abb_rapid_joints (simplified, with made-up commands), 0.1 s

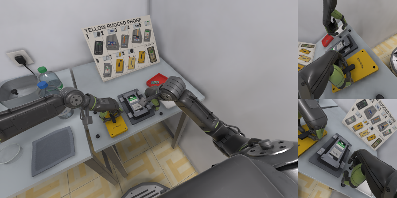R joints 20 31 -21 127 24 -96 29, 444 -196 46, 1 -1 -100, 99 10 1, 14, tips 17 27 107, 17 67 108, 6 43 74, -10 40 66, -22 39 59. L joints 78 27 -96 89 95 -44 -26, 468 -11 9, -1 0 -100, -14 99 0, 9, tips 17 -26 106, 19 -56 107, 7 -44 74, -10 -40 66, -21 -39 60. Torso joints 361. Base. Head -23 49. Camera 94 -31 536, 60 -26 -76, -39 -92 0
T_ROB_R: MoveAbsJ [20.1,30.8,-20.5,126.6,23.8,-95.6,28.7], v10, fine, tool0;
T_ROB_R: g_MoveTo 13.6;
T_ROB_R: Set_thumb [17.3,26.8,106.6];
T_ROB_R: Set_index [17.1,67.5,108.0];
T_ROB_R: Set_middle [6.3,43.4,74.1];
T_ROB_R: Set_ring [-9.6,40.3,65.6];
T_ROB_R: Set_little [-21.5,39.0,59.2];
T_ROB_L: MoveAbsJ [77.9,26.8,-95.9,89.1,95.3,-44.1,-26.3], v10, fine, tool0;
T_ROB_L: g_MoveTo 8.7;
T_ROB_L: Set_thumb [17.4,-26.4,106.4];
T_ROB_L: Set_index [18.9,-56.1,107.3];
T_ROB_L: Set_middle [6.5,-44.0,74.3];
T_ROB_L: Set_ring [-9.9,-40.0,66.4];
T_ROB_L: Set_little [-21.4,-39.1,59.8];
Set_torso [360.7];
Set_base [0.0,0.0,0.0];
Set_head [-23.1,48.9];

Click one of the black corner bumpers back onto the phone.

T_ROB_R: MoveAbsJ [13.4,35.5,-15.3,130.9,27.0,-93.5,28.2], v300, fine, tool0;
T_ROB_R: Set_thumb [17.2,27.0,107.0];
T_ROB_R: Set_index [16.8,67.5,107.9];
T_ROB_R: Set_middle [6.3,43.5,74.7];
T_ROB_R: Set_ring [-9.7,40.4,64.9];
T_ROB_R: Set_little [-21.3,39.1,58.6];
T_ROB_L: MoveAbsJ [77.9,26.7,-95.9,89.0,95.3,-44.1,-26.4], v10, fine, tool0;
T_ROB_L: g_MoveTo 6.7;
T_ROB_L: Set_thumb [17.4,-28.4,105.4];
T_ROB_L: Set_index [18.9,-55.1,106.3];
T_ROB_L: Set_middle [6.5,-44.0,74.5];
T_ROB_L: Set_little [-21.1,-39.1,59.9];
Set_base [-0.1,0.0,0.0];
